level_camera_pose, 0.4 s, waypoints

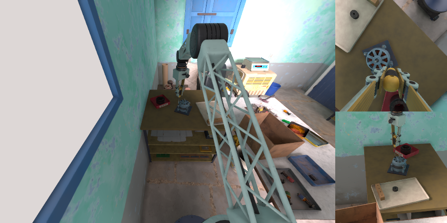R 114 614 968, 0 100 0, -81 0 -59, 29. Base. Camera 837, 0 66 75, 100 0 0
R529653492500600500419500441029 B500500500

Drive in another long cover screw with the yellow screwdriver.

R529653492500600500472500404000
